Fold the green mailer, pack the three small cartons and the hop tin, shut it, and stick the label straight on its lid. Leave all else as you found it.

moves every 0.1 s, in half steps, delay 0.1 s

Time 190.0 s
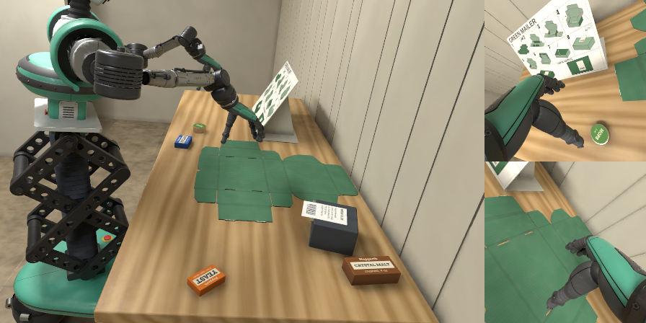C526 R508614516500600500589501546096t515488623i521606624m504606625r487607622l472604602e441550434 L475601614499600500411499453096t515512623i521394624m504394625r487393622l472396602e389583650

hold
Lm500502500
Li498500500m500519499r500511501l500502501
Li496500500m500544485r500542494l502524507
Li495500500m501554462r502563467l506554496
Lm502539457r503549448l507560468
Li498500500m502516470l505537455
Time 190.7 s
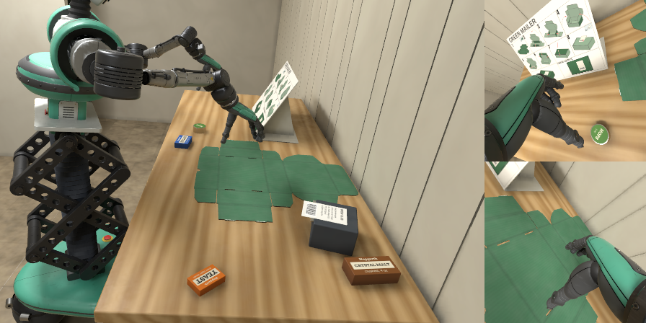C526 R508614516500600500589501546096t515488623i521606624m504606625r487607622l472604602e441550434 L475601614499600499411499453073t515512623i516396624m505452590r489458589l477452596e389583650

Lm501504488l501510466
Lm500501494l500500486
Lm500500496r500500498l500498495
Rm500498500 Lm500500497r500499496l500499497
Ri498500500m500481499r500489501l500498501
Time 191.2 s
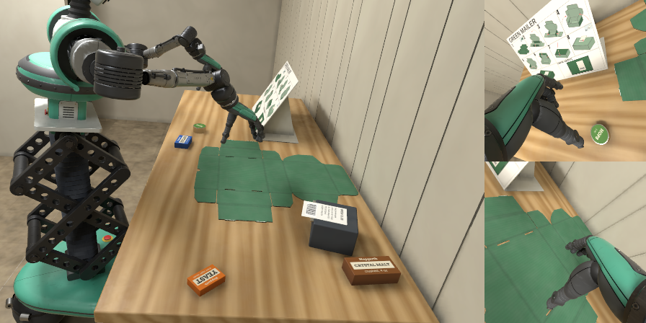C526 R508614516500600500589501546096t515488623i521606624m504606625r487607622l472604602e441550434 L475601614499600500411499453072t515512623i515394624m506456575r490460569l479461561e389583650

Ri496500500m500456485r500458494l502476507 Lr500500498
Ri495500500m502446462r502437467l506446496
Rm502460457r503451448l507440468
Ri498500500m502484470l505463455
Rl501490466
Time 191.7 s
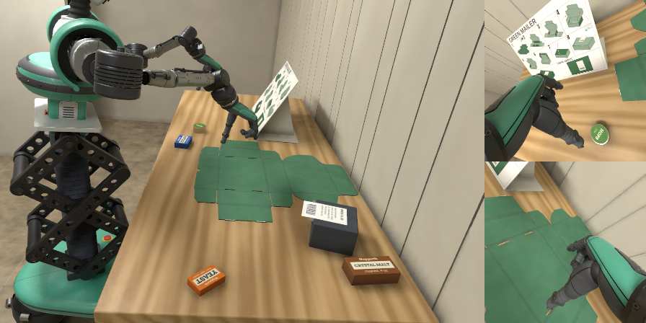C526 R508614516500600500589501546071t515488623i516604624m506544581r490540574l479538576e441550434 L475601614499600499411499453072t515512623i515394624m506456575r490460567l478461560e389583650

Rm500499494
Ri500499500m500500496r500501495l500501494
R488492516500484498500t500506501i500494501 L480500514500516498500t500494502i500505502
R472480538504458493500t500511501i500489501 L447500532503542495500t500489502i500511502
R461472556504440491500t500512501i500486498r500500499 L422500549504560491500t500489501i500511501
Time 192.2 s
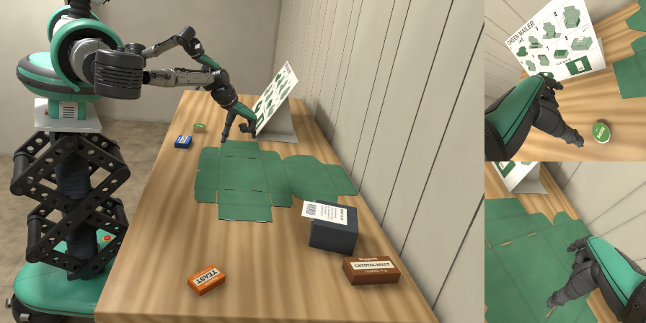C526 R506612520502600501582498558062t515494624i515598625m506544575r490541566l479539560e441548434 L471601617501600501406501466063t515507625i515400625m506456575r490460567l478461560e381584654

R456468561505434489500t500511499i500486492 L415500551505566489500t500490499i500512496
R458470560507434489500t500511493i500487484 L418500550506566491500t500492495i500510491
R463472557506436491500t500513485i500491486 L420500550506566491500t499490490i500512484
R463474557506436491500t500510484i500497492 L420500550504566491500t500488484
R461472558504434491500t500506495i500497498m500500499 L420500550504566491500t500495491
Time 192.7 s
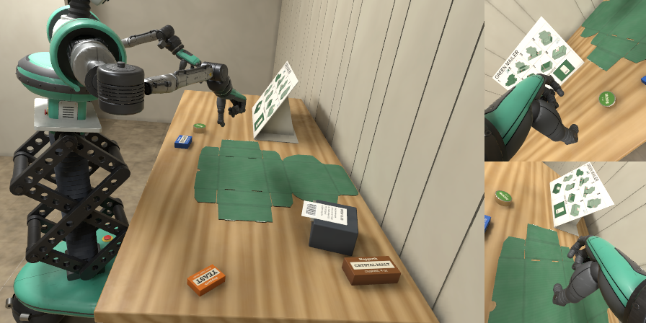C526 R495605536508599509534489593032t516514611i516579608m506544575r490540566l479539560e443565436 L449601631511599502404510526035t515488615i515421610m506456575r490460567l478461560e343575664

R467474550504444491500t500506502i501492497m500500497r500500498l500501498 L434498543504554493500t501496492i501501497
R477482535503462495500t500500499i500499500m500499500r499500500l501500500 L457498531501536494500t500498499i501502499m500500499r500500499l501500499
R488492516500482498500t500504496i500497499m500500499r500500499l500500499 L477498517499520498500t500493499i501507499m500500497r500500497l501500498
R497498505500494500500t500498496i499504501m500500501r500500501l500500501 Lt500499500i500501500m500501500r500500499l501500500
R500500500500498500500t500498498m500500501 L498500501500502500500t500501498i499498500m500500501r500500501l500500501
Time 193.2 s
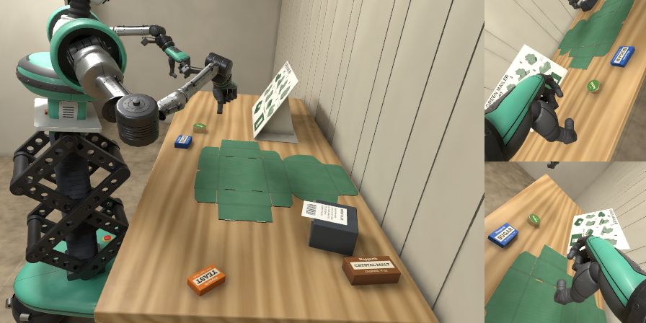C526 R490601544509599513504486599025t516519608i516575607m506544573r490540565l478539559e448578443 L439601637517599500416514553026t516482609i517426608m506457573r490460565l479461559e330564664

hold
Ri500501500
R500506500 L500506500
R502524500e501526502 L500522500500500502500e504522501
R502542500500500502500e503546503 L502542500e503542503
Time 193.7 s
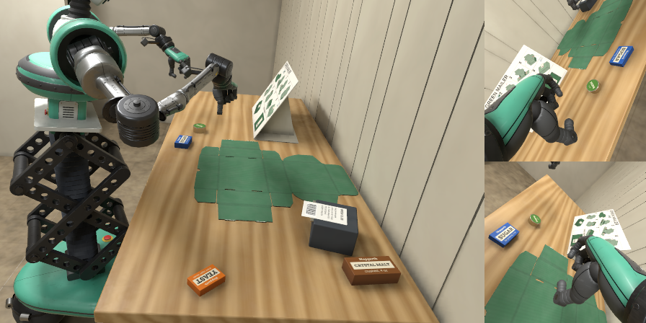C526 R490603544510599513504486599029t516516607i516578608m506543574r490540566l478539560e448579443 L439603637516599500416514553030t516484607i516422608m506456574r490460566l479461560e330566664

R500554500e504554501 L502556500e503550505
R502550500e502550499 L502550500e499542504
R500544500e502548499 L500544500e499534504
R498534500e504544499 L498534500e499526504
R498526500e506542500 L498526500e499518504
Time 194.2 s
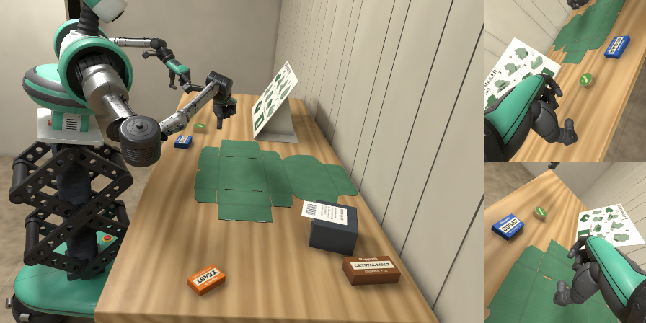C526 R490616544509599513504486599029t516516607i516578608m506543574r490540566l478539560e449593443 L439616637516599500416513553030t516484607i516422608m506456574r490460566l479461560e330576665

R498512500500500498500e506536501 L498512500e497506503
L500498500e498500501
R499496498 L498494500500500498500e496498499
Le496498499
hold
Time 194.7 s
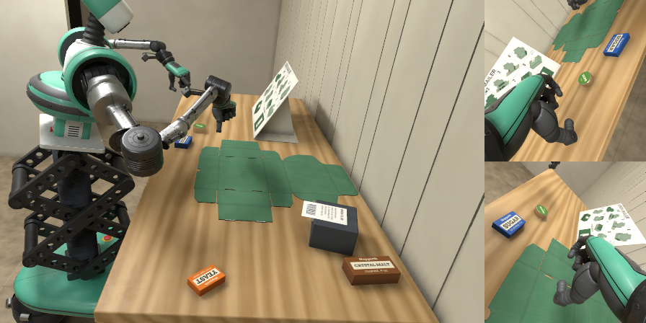C526 R490617544510599513504486599029t516516607i516578608m506543574r490540566l478539560e449597443 L439617637517599500417514553030t516484607i516422608m506456574r490460566l479461560e329577665

hold
B500498495
B500494482
B500488467
B499483453
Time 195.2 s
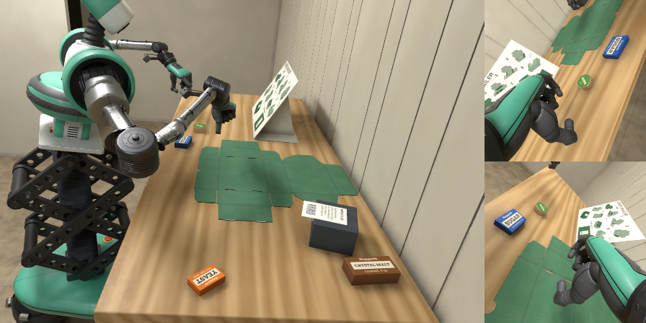C526 R491617536510599512509487599029t516516607i516578608m506543574r490540566l478539560e446597437 L445617632517599499419514557030t516484607i516422608m506456574r490460566l479461560e337577664

B498479441
B498476433
B498474429
B498475430
B498477434
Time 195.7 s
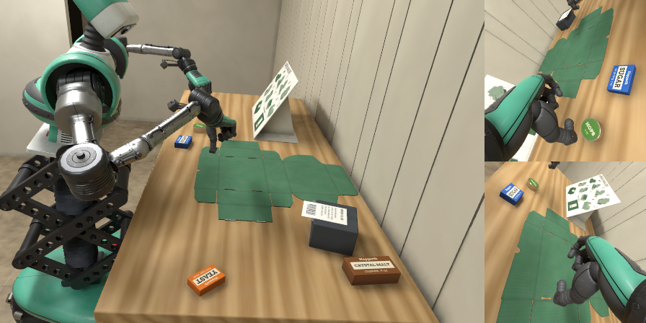C526 R491617493513599510532486594029t516516607i516578608m506543574r490540566l478539560e423597409 L469617597516599495435514575030t516484607i516422608m506456574r490460566l479461560e372577656

B499479442
B499483454
B499489469
B500495484
hold
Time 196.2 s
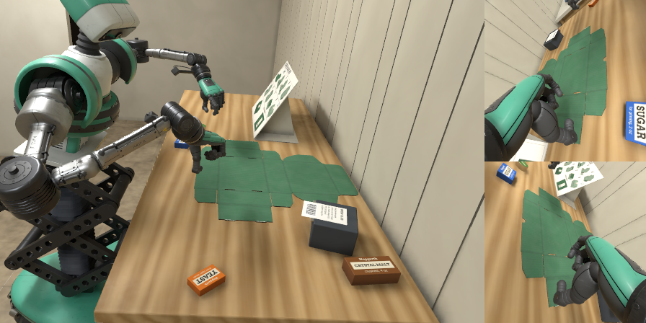C526 R486617468514599509546486588029t516516607i516578608m506543574r490540566l478539560e406598395 L479617574515599493447514584030t516484607i516422608m506456574r490460566l479461560e392577646

L501502504
hold
hold
R509540506500498500500 L510538492
R519580515500496500500 L519580488500502500500
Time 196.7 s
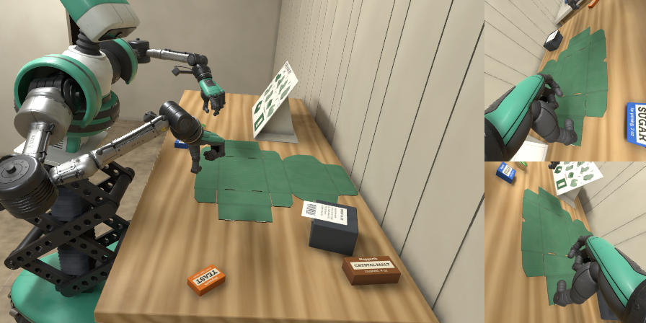C526 R486620469514599508545486588029t516516607i516578608m506543574r490540566l478539560e406599395 L480620574515599493447514584030t516484607i516422608m506456574r490460566l479461560e393580646

R526600521 L526600486500504500500
R524596520500496500500 L526594486
R518586517 L520584486500502500500
R514572512500498498500 L513572489
R506552508 L508552492
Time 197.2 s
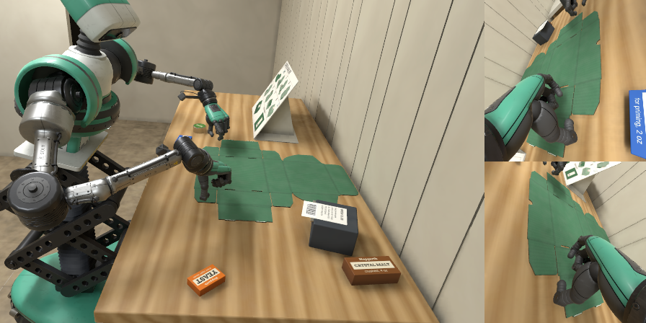C526 R492644473514599509543486589029t516516607i516578608m506543574r490540566l478539560e408611401 L485644571514599492449514585030t516484607i516422608m506456574r490460566l479461560e398600641

R501536504 L503538497
R499528504 L500528498
R499526504 L499526498
R500518502 L499518498
Lt501500500
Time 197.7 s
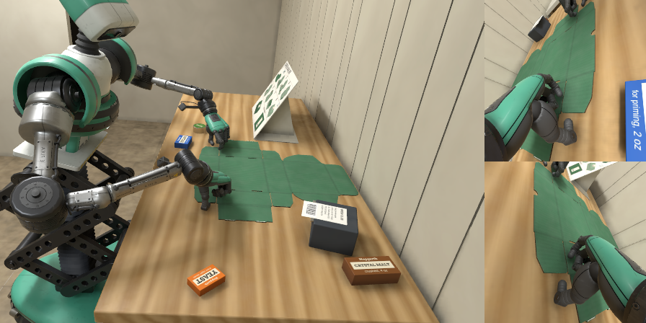C526 R492650474515599508542486590029t514517607i516578608m506543574r490540566l478539560e408613402 L485650570515599493449514585029t514483607i516422608m506456574r490460566l479461560e398603640

Rt502499500
hold
Rt503498500 L502514499t503501501
R500510506 L503510495
R500504510 L502504490t503502501
R500504518t504498501 L502504484t503502501
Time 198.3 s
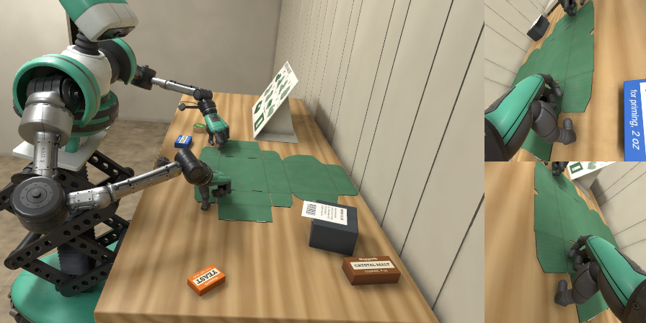C526 R492650475514599508542487590029t514516607i516578608m506543574r490540566l478539560e408613403 L486650570514599494449513585029t515484607i516422608m506456574r490460566l479461560e399604640

R499504520 L501504480
R497506522t503499500 L501506480t503501500
R497506520 L501506480t503500500
R499506514 L499506485
hold
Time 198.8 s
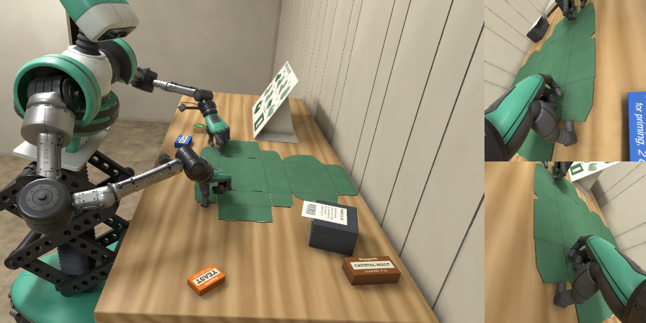C526 R492649478514599507542487590032t514513608i516578608m506543574r490540566l478539560e410615404 L486649566515599494449513585033t515487608i516422608m506456574r490460566l479461560e401606638

R498502510t505503499 L500502492t504497499
R498494510 L500494490t505496499
R499480512t505504499 L499480487498500500500
R498464516t505505498 L498464483t505495498
R496450526t505506497 L498450473t505494497
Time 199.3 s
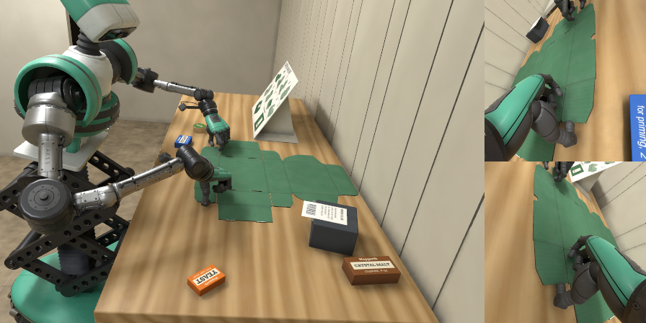C526 R492647479514599508542487590034t514512609i516578608m506543574r490540566l478539560e411614404 L486647566514599494450512586034t515488609i516422608m506456574r490460566l479461560e401605639

R495446536t506507496 L499446463t505493496
R495454546t506508496 L499454452t505492496
R496474542t507508496 L500474457496498501500t506492496
R498510508511500499500 L500510492490498498500t506494497
R502542467517500496500 L498542533483500494500
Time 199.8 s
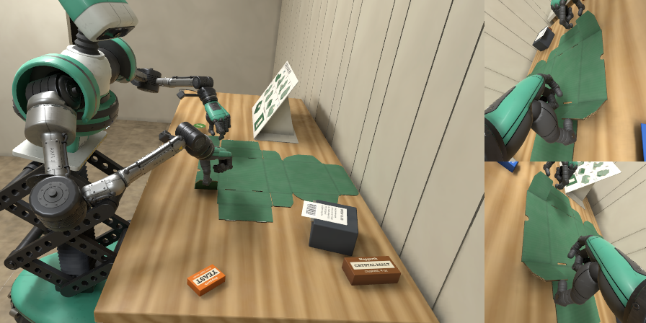C526 R491634485515599508542487590027t515518606i516578608m506543574r490540566l478539560e416614406 L486634560515599494450513586028t515482606i516422608m506456574r490460566l479461560e406606637

R503560447520502493500 L495560552480500491500t504500499
R502560449521502491500t504498500 L498560551478500490500t504502500
R500548467516502494500t503497500 L498546533483498492500t504503500
R499530485509502496500t498496501 L500530516493498494500t499504501
R499516498t496496502 L499516504t496504502
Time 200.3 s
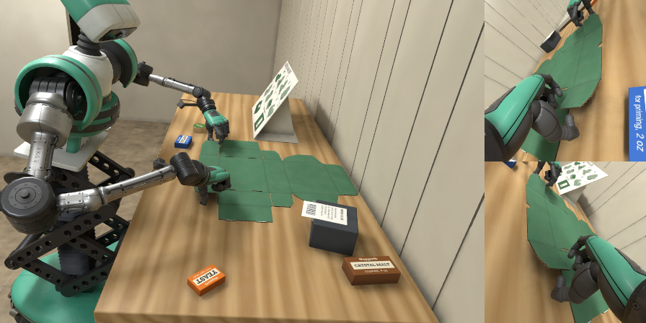C526 R492646475520595523541471586025t521520605i516578608m506543574r490540566l478539560e402613401 L486646569522595479451529582025t521480605i516422608m506456574r490460566l479461560e394600642

Rt496497501
L500502500t497502501
hold
hold
R503504513487510503500 L500502484507500504500
